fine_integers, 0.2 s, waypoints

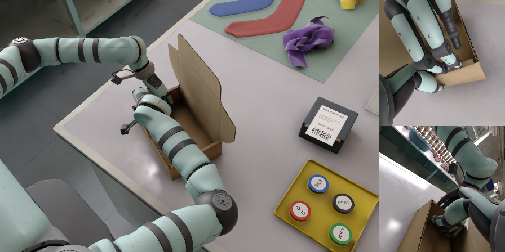R 469 121 82, 12 24 -96, 42 87 27, 28, tips 12 19 105, 18 60 105, 4 61 104. L 534 134 26, -3 11 -99, -25 96 11, 3, tips 6 -42 102, 18 -53 103, 4 -62 103. Base. Camera 140 -480 924, 37 44 -82, 71 -70 -6
46940,12105,8157,6800,29738,4103,2837,1249,1950,10470,1850,6029,10526,360,6065,10428,53423,13360,2556,4036,-30923,-1716,277,568,-4199,10188,1782,-5284,10304,431,-6188,10344,0,0,0

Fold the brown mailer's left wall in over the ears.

47063,11980,6737,6667,29949,3703,2398,1263,1959,10472,1843,5721,10475,360,5565,10728,53439,13371,2220,2960,-31079,-1859,0,1068,-5002,9887,1782,-4787,10105,431,-5892,10247,3,-18,-7
